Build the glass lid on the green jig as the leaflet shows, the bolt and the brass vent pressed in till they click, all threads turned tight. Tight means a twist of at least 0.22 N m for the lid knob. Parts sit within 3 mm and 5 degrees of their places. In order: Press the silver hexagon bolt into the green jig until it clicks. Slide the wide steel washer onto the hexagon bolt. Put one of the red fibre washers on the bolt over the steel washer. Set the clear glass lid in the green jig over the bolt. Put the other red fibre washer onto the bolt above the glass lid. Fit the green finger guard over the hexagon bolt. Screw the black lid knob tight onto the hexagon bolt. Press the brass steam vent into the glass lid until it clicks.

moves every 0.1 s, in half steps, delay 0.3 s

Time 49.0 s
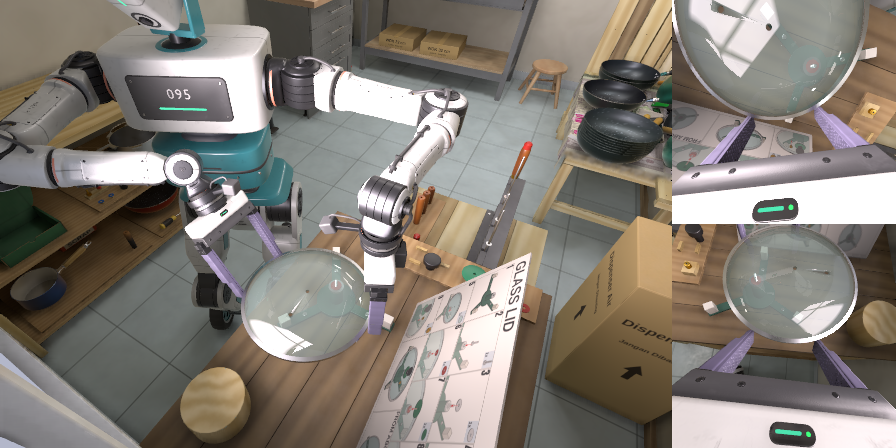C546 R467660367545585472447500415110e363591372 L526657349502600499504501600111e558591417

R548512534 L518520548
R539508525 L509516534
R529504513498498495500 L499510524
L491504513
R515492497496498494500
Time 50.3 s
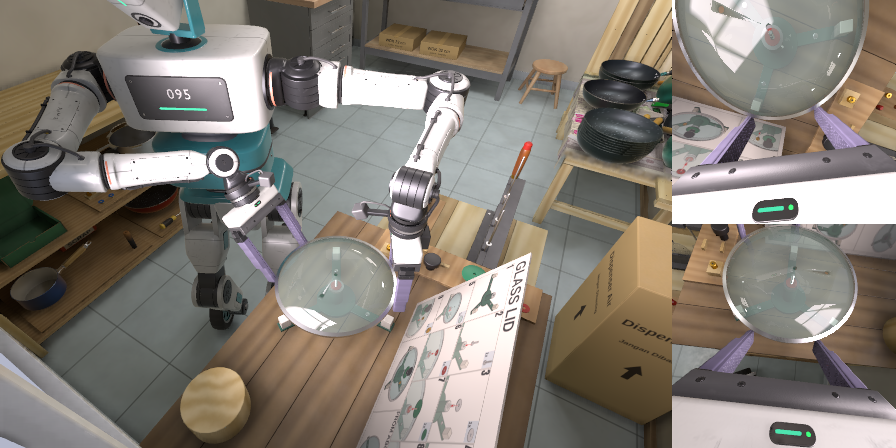C546 R478666379546584472449500414111e377596373 L537664362502600499503501600111e562590433

R515504497496500495500 L485512503
R515502497 L485512503
R513502496 L484512505
R513508496 L482514504
R513512496 L482518504
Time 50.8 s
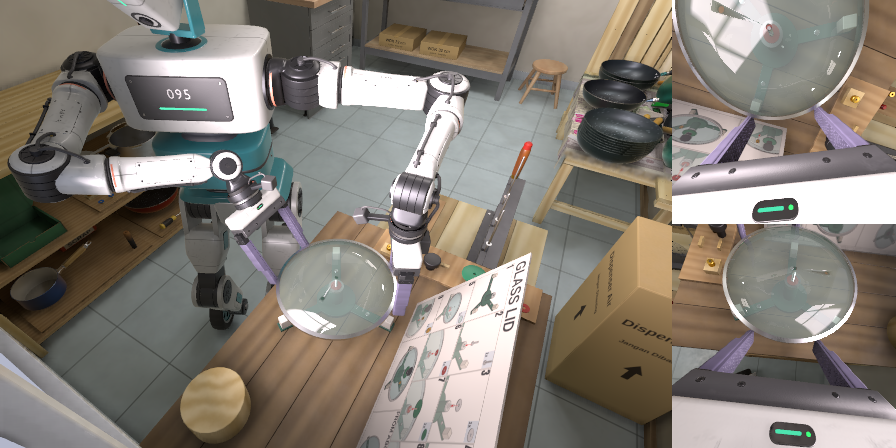C546 R478669380545584472448500415111e378598374 L538667361502600499504501600111e562590432

R513510496 L482518504
R513508496 L484516505
R513504496 L482514504
R513500496 L483510502
R513496496
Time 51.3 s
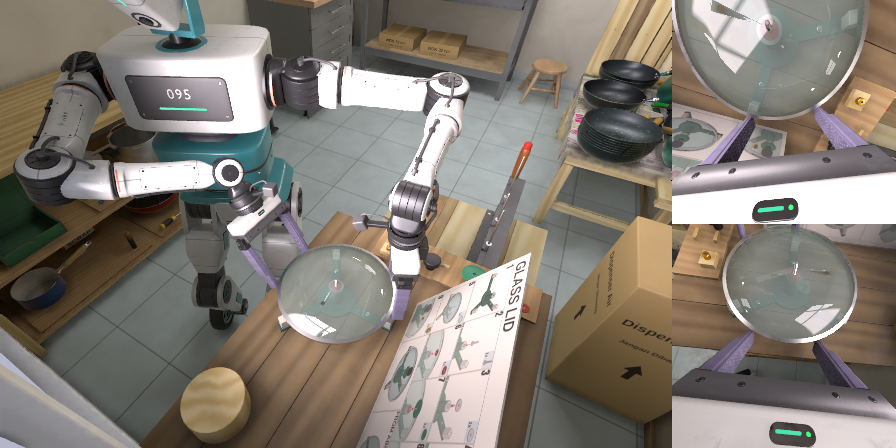C546 R478674380546584472448500415111e378601374 L537671362502600499504501600111e562591432

R513496496498498495500
hold
R513496496
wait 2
R508496497 L487502503
R505496498 L493502501
R500496500 L497502501
R495496502 L504502500
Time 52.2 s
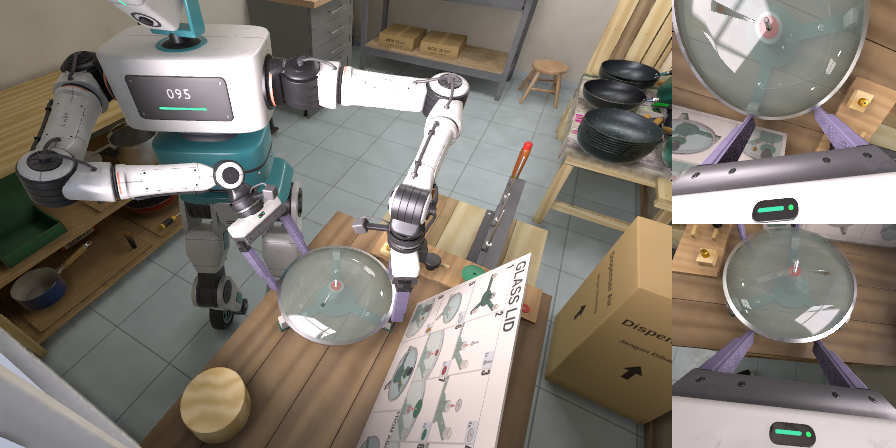C546 R478675380546584471447499415111e378601374 L537673361502600499504501600111e562591431

R491498504 L509500500
R488500505 L512500499500502500500
L507500499
R497500501
hold
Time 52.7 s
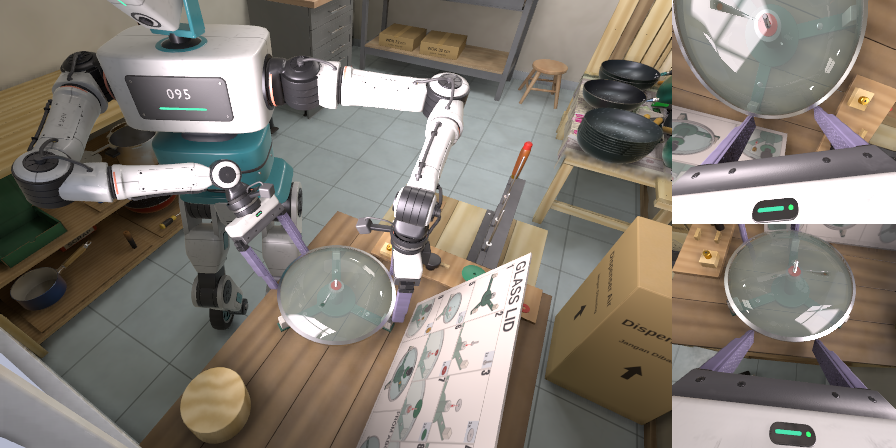C546 R477674380548583471448500414110e376602374 L539673361500600500506500600110e562591432

hold
R500486500 L500482500
R500468500 L500462500
R500444500 L503436499500498500500
R498426499 L512422499500492500460
R496424491497492496500e476462494 L536436500500470504460
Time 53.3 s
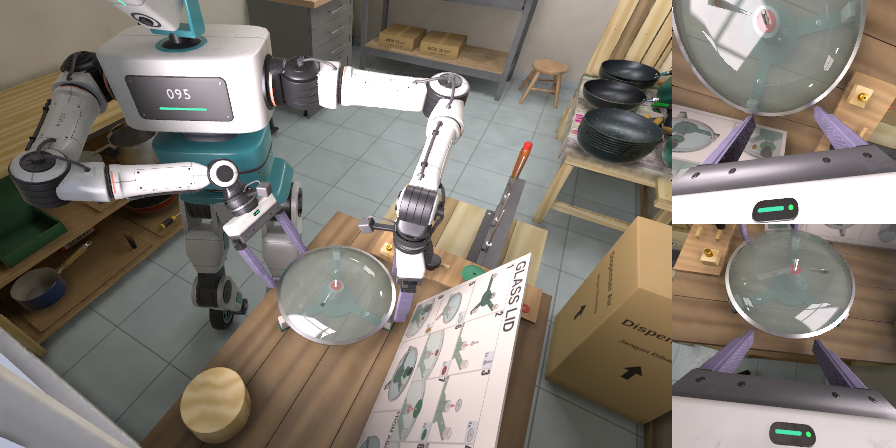C546 R476672381548583471448500414110e375599373 L539670361500600500506500600110e562591432

R494432481496484491500e454472494 L559462499501448507460
R490454475495478488500e439486496 L573486495500438509500
R487478469494474486500 L578500493497436505500
R485492468495472484500 L579508495497436505460
R484498469495470484500 L582510497497436505468
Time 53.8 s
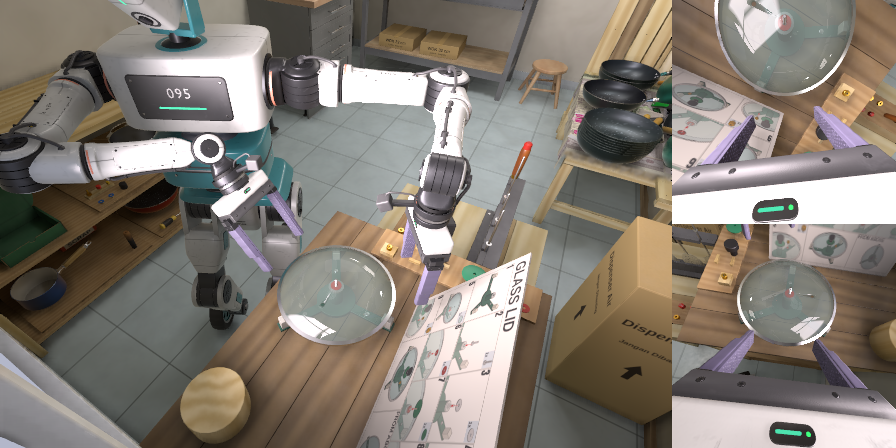C546 R475653378554580473455500410110e366591372 L549655361496600499478500597099e563588436

R487500469495470484500 L583514496495436504500
R486498470498472483500 L587516497496434503500
R490498477498478486500 L585516496495434504500
R491498482498484490500 L583512496494434504500
R497498489498492495500 L583512496493434501500
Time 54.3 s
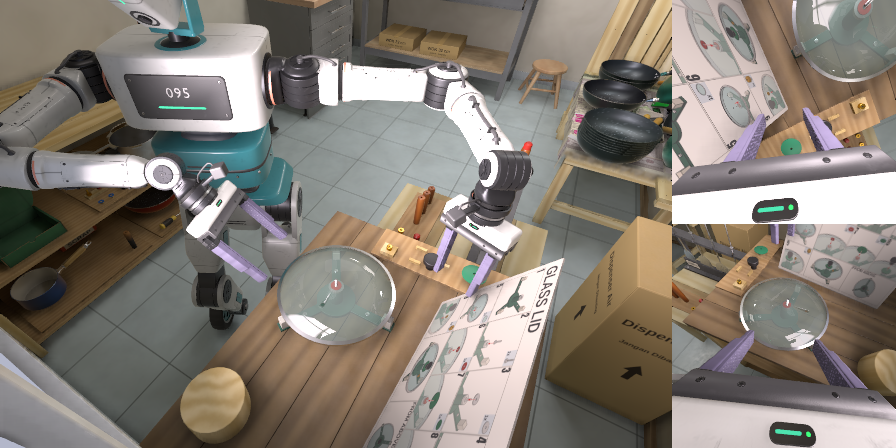C546 R470652370571569487482500402110e348591374 L570656359492599491425500566057e563588439

L586512495494434499500
L584510494493436501500
L581508492491438500500
L575520494492442498500
L563532496495450497500
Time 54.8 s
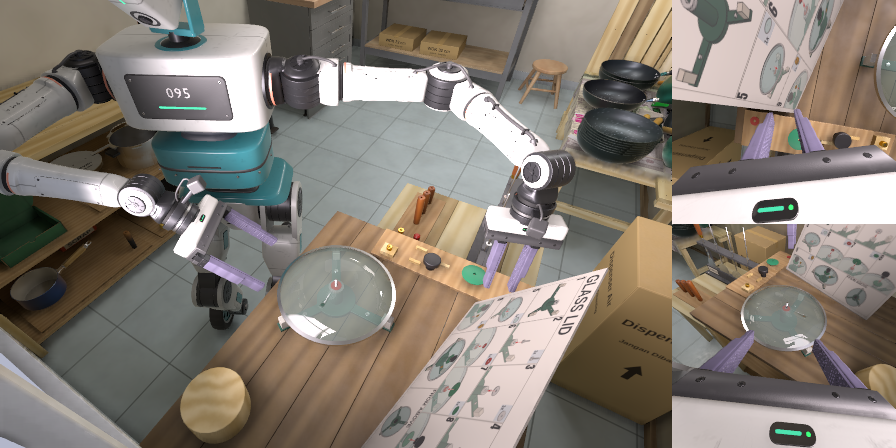C546 R469651366576564493491500400110e344591375 L596659357499598481400499502038e563589437

L539536498497470496500
L514532498497488496500
L504518500
hold
L500500500
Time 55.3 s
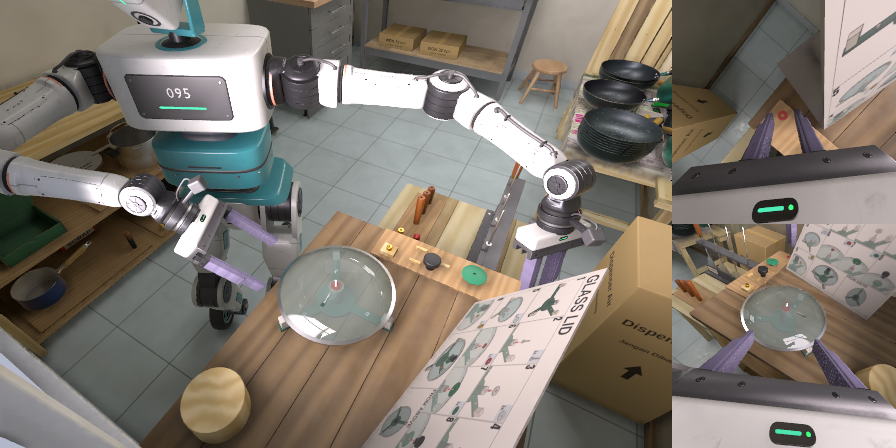C546 R469651366576564493491500400110e344591375 L610666356508597478406500466038e562590433

hold
hold
L501516498
L503532499
L503542499
L501542498
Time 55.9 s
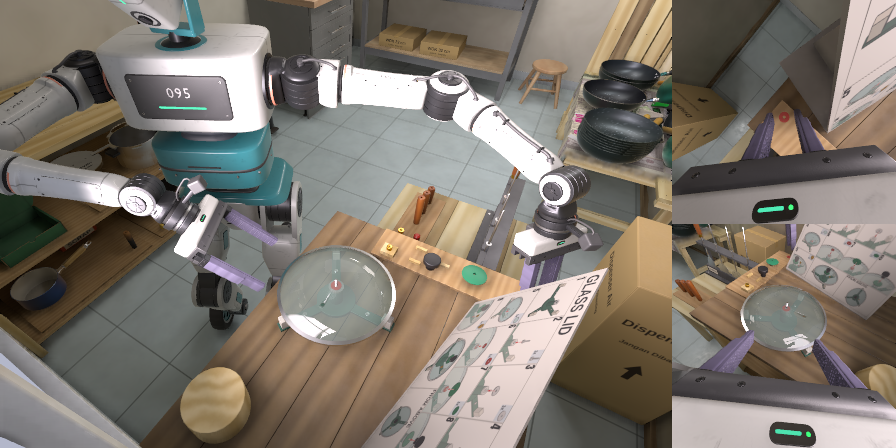C546 R469651366576564493491500400110e344591375 L610669356509597477406500465038e562591433

L498532499
L500518500
L500508500
hold
hold
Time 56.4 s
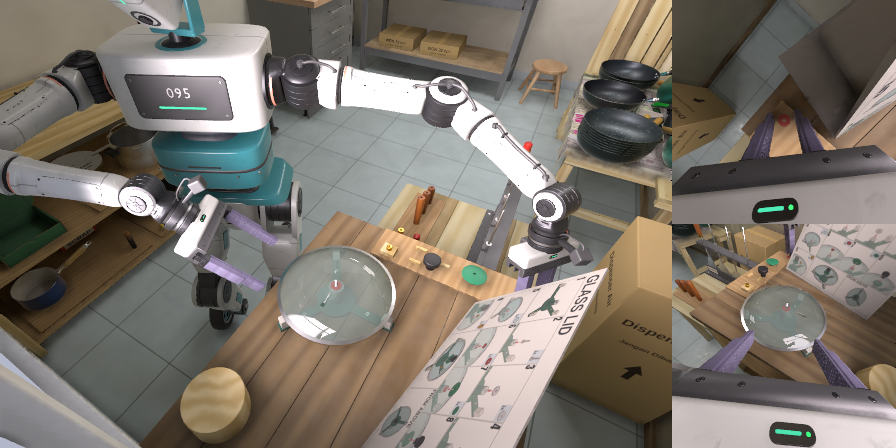C546 R469651366576564493491500400110e344591375 L610678356509597477406500465038e562593430

L500504500502500501483
hold
hold
hold
L498504499500500500497
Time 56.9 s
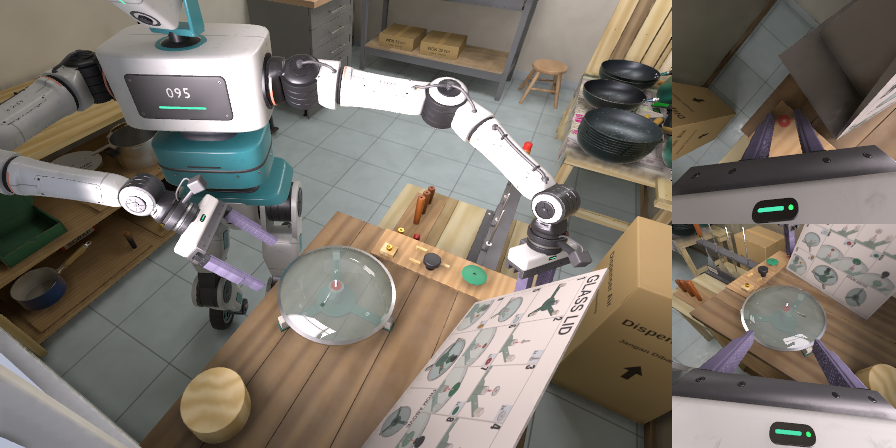C546 R469651366576564493491500400110e344591375 L611678356509597477406500465027e561593429

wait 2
L498488499500502500496
L498468499500502500508
L493440501
L479426502499504502500
L446440504499514502500
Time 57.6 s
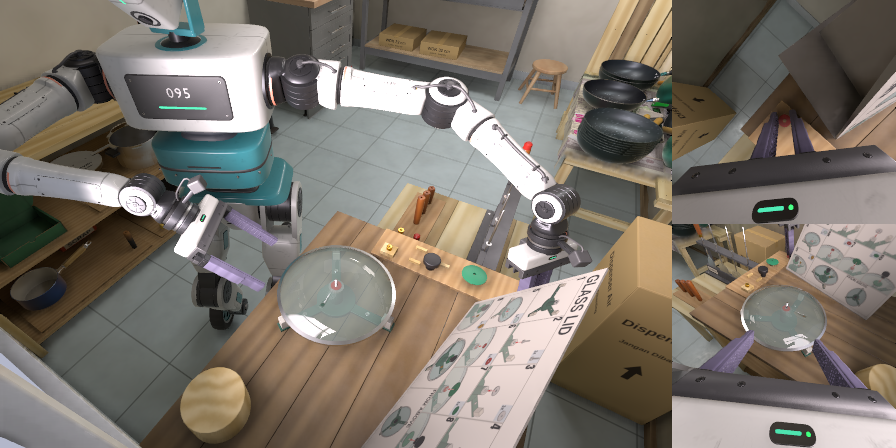C546 R469651366576564493491500400110e344591375 L610676356509597477406500466021e562592431

L415462504502520501500
L400478502502524501500
L395488502499526502500
L393492503499526502500
L391492502501524503500
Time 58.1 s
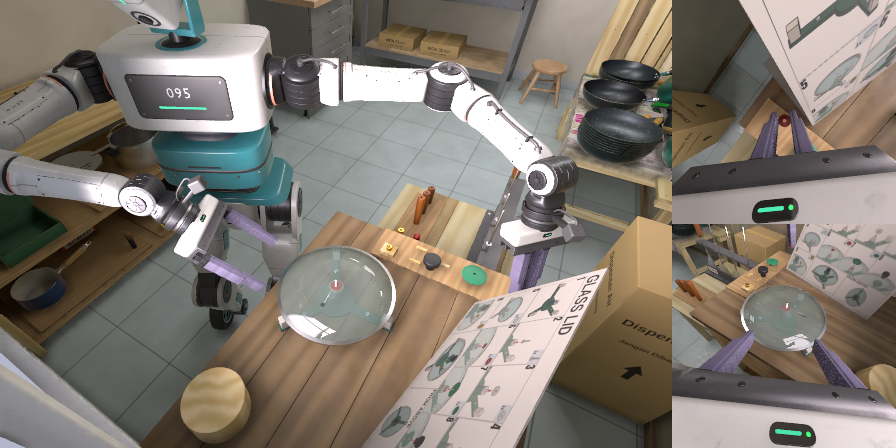C546 R469651366576564493491500400110e344591375 L596661357507597477403501476022e563587443

L391492502501524503500e500498518
L393492503501526503500e500502513
L394492504501526503500e500502509
L396492505502524501500
L396492505500524500500
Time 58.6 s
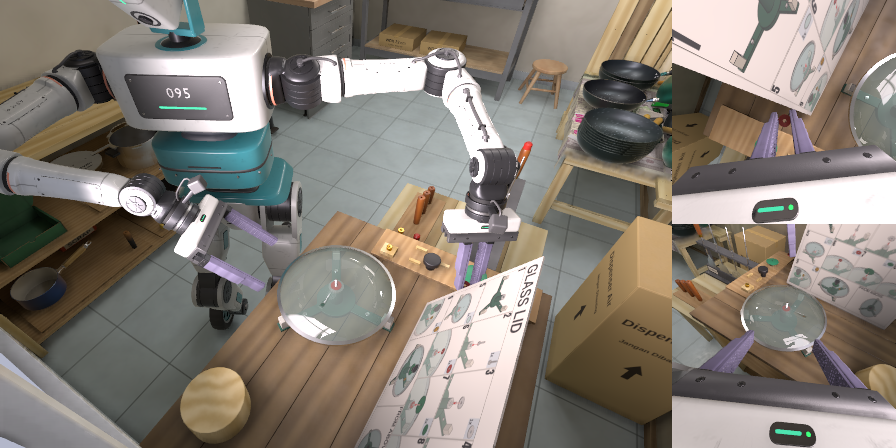C546 R469651366576564493491500400110e344591375 L564658358500597475400500503022e563585449

L394492504499526502500
L396492505501526503500
L396492505502524501500
L394492504502524501500
L396492505502524501500
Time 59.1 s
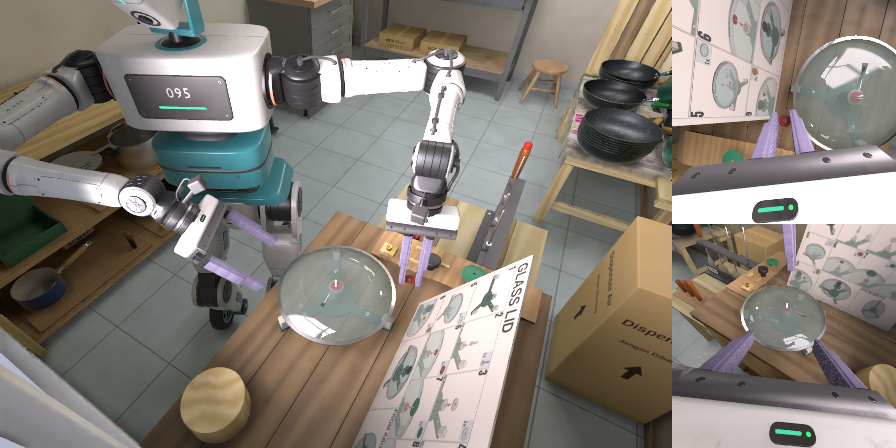C546 R469651366576564493491500400110e344591375 L537656360495597476403501524022e563585447

L403498504499524502500
L417506504499520502500
L445516506499512502500
L478524504500506500500
L494518504
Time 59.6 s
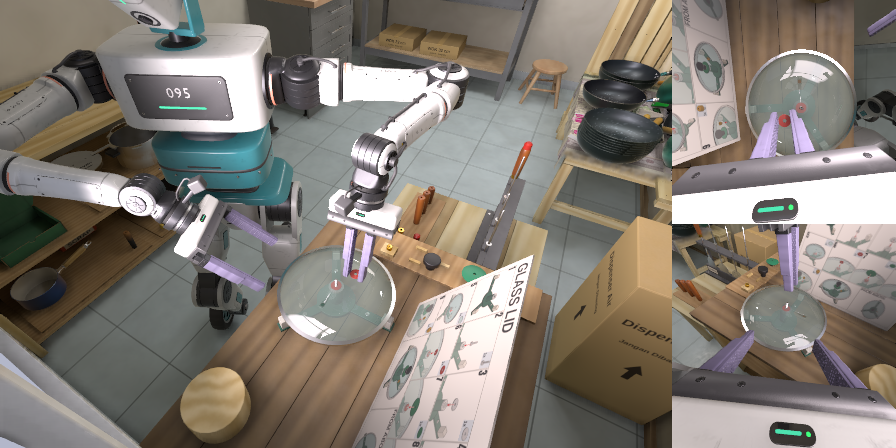C546 R469651366576564493491500400110e344591375 L507655362489597479412500547022e562589434

hold
hold
hold
hold
hold
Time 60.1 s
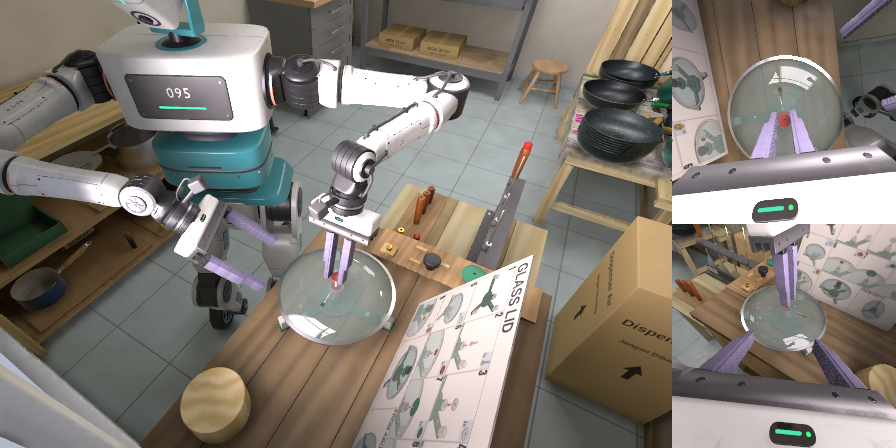C546 R469651366576564493491500400110e344591375 L504659362488597479413500549022e562590432

hold
L498500495
L497502492
L498504495
L500508500
L500514500
L500520500
L500520500
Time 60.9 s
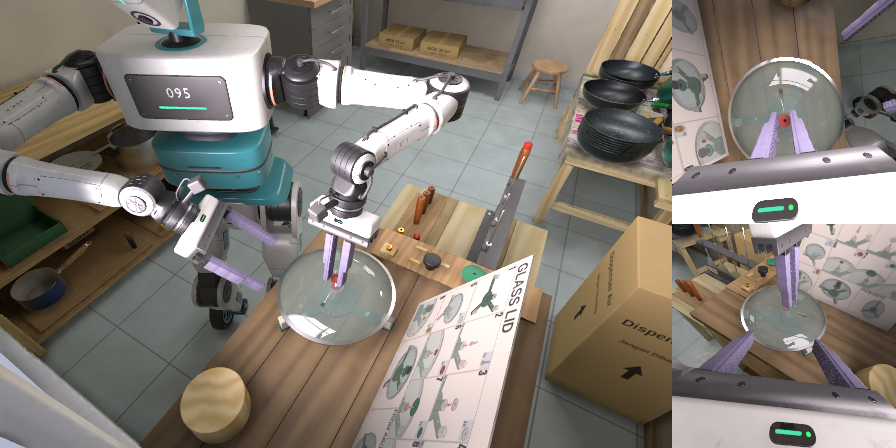C546 R469651366576564493491500400110e344591375 L504659361488597479413500549022e562591431

L500514500
L500508500
hold
hold
hold
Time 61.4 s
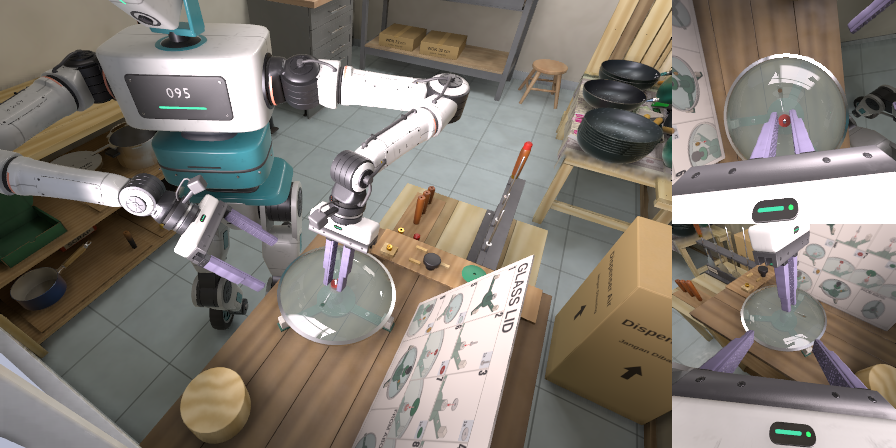C546 R469651366576564493491500400110e344591375 L504664361488597479413500549022e562591431

L500500500500500500513
hold
hold
hold
hold
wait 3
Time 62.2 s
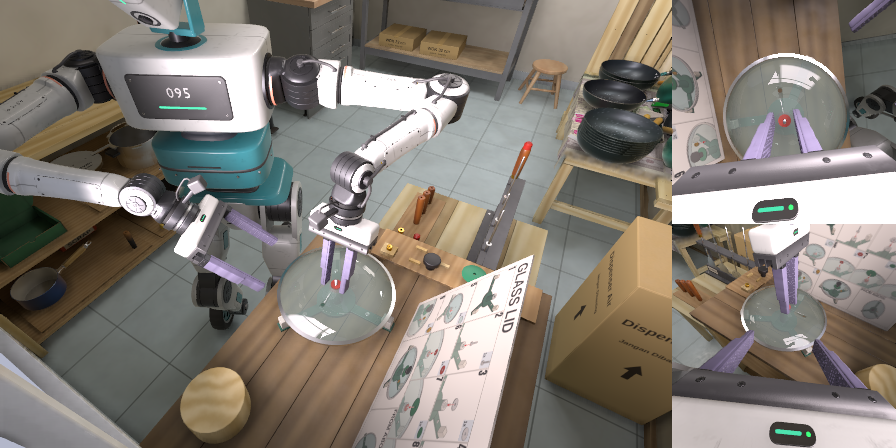C546 R469651366576564493491500400110e344591375 L504664361488597479413500549035e562591431

L500484500
L506466501502502501540
L527454505502502501540
L551454510500502500540
L577474517500504500540
L593498521503506499540
L599508522503506499540e500488561
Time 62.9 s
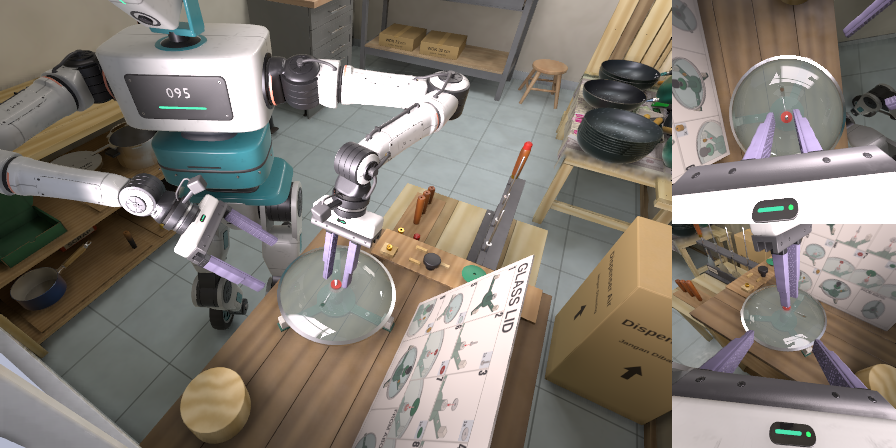C546 R469651366576564493491500400110e344591375 L508656362488597480414500550035e563588437

L600510520503506499540
L602508521502506496529
L601510523502508496500
L599510522503508499500
L601510523504506497500
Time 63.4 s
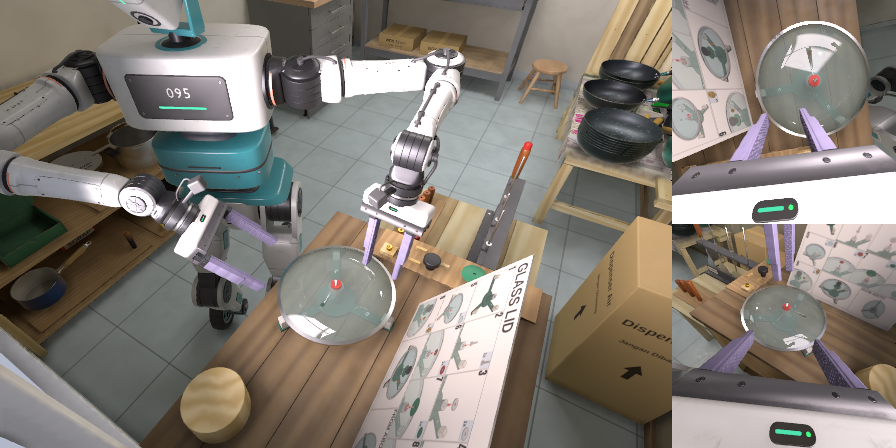C546 R469651366576564493491500400110e344591375 L534656367487598482416499555076e562584453

L601508523502506496500
L600508520502506496500
L600510520502506496500
L597512521502506496500
L587522520501506498500
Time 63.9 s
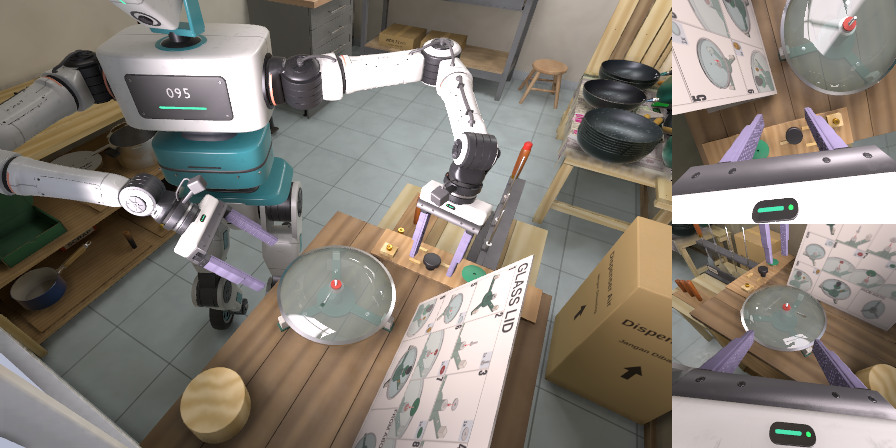C546 R469651366576564493491500400110e344591375 L565658374488598485421499561076e562582457

L569536515501504498500
L541538508
L515530501
L504516500
L502506501
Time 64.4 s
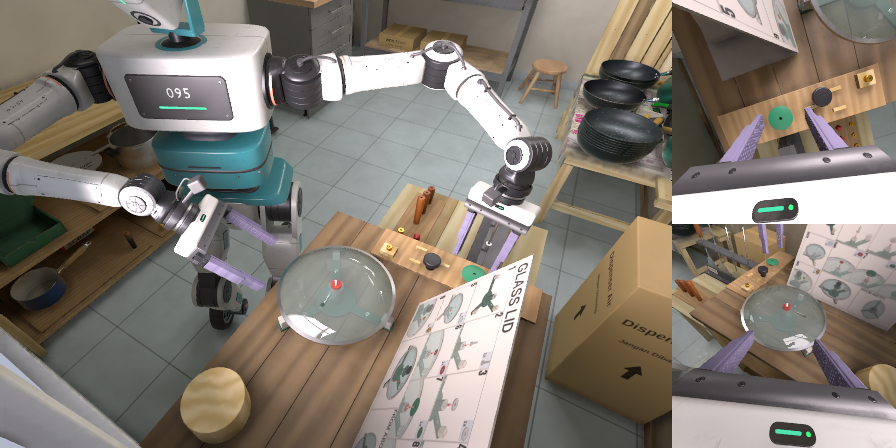C546 R469651366576564493491500400110e344591375 L585665378488598487423499564076e562583453

hold
hold
hold
L500512500
L499524502
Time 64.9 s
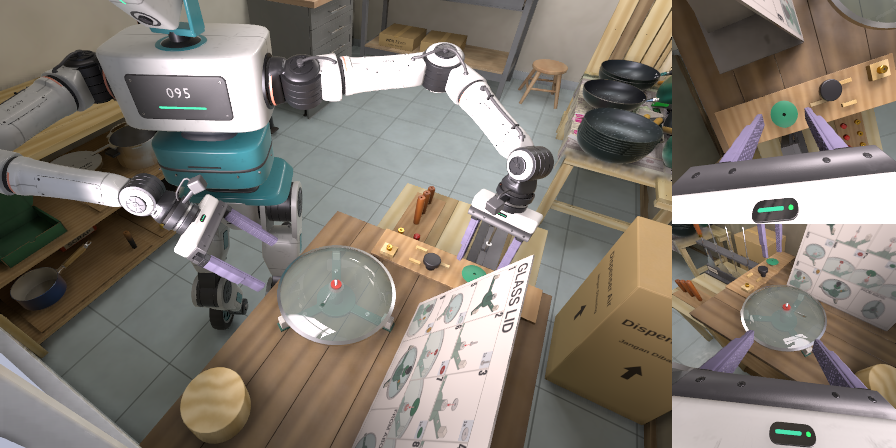C546 R469651366576564493491500400110e344591375 L586668378488598487423499564076e562583453

L500528500
L500528500
L500522500
L500514500
hold
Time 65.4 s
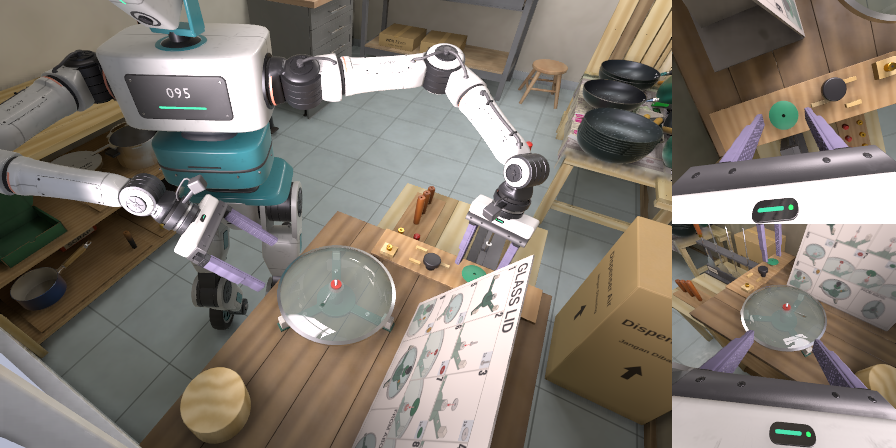C546 R469651366576564493491500400110e344591375 L586674378488598487423499564076e563584451

L500502500
L500500500500500500479
hold
hold
hold
hold
